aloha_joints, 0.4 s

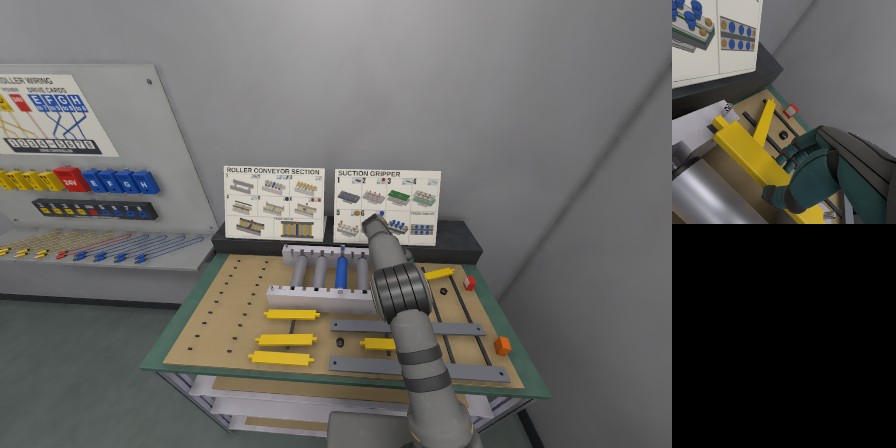R joints -23 49 -23 68 -21 72 104, 576 -24 119, 0 0 -100, -1 -100 0, 25, tips 13 21 104, 18 58 105, 3 59 105. Torso joints 578. Base. Camera 27 164 715, 80 5 -60, 6 -100 0
[-0.394, 0.849, -0.395, 1.181, -0.364, 1.254, 1.823, 0.31, 0.013, 0.021, 0.104, 0.018, 0.058, 0.105, 0.003, 0.059, 0.105, 0.578, 0.000, 0.000, 0.000]

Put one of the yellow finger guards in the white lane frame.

[-0.398, 0.852, -0.395, 1.194, -0.365, 1.242, 1.833, 0.13, 0.014, 0.036, 0.100, 0.018, 0.047, 0.102, 0.003, 0.053, 0.103, 0.578, 0.000, 0.000, 0.000]
